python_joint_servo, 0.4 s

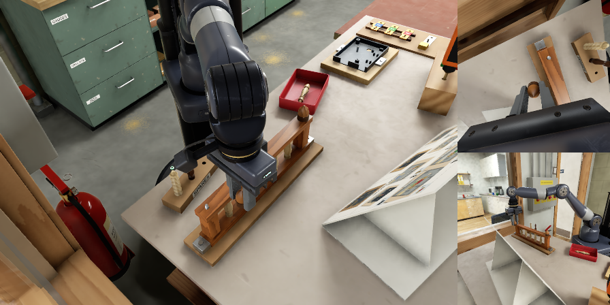R joints 10 56 28 0 96 -122, 675 -103 1055, 0 0 -100, -92 -38 0, 24. Torso joints 487. Camera 1033 -223 1561, -67 19 -72, 34 94 -7
arm.servo_j([0.167, 0.976, 0.482, -0.002, 1.684, -2.131])
arm.gripper.move(0.024)
torso.move(0.487)

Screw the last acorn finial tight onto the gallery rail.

arm.servo_j([0.259, 0.934, 0.538, -0.001, 1.671, -2.827])
arm.gripper.move(0.000)
